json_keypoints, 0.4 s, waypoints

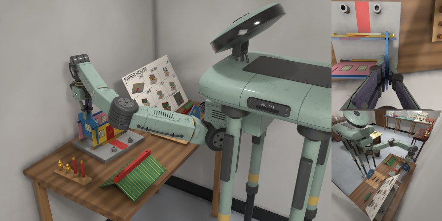R 804 117 172, -1 0 -100, 9 100 0, 3. Base. Camera -272 1043 893, 51 -73 -45, -82 -57 -1
{"arm": {"points": [804.8, 116.3, 291.8, 802.9, 105.2, 171.8, 805.0, 128.0, 171.9]}, "base": [0.0, 0.0, 0.000]}

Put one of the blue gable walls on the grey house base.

{"arm": {"points": [804.4, 116.4, 267.1, 803.5, 106.1, 147.1, 805.4, 126.0, 147.1]}, "base": [-0.1, 0.0, 0.000]}
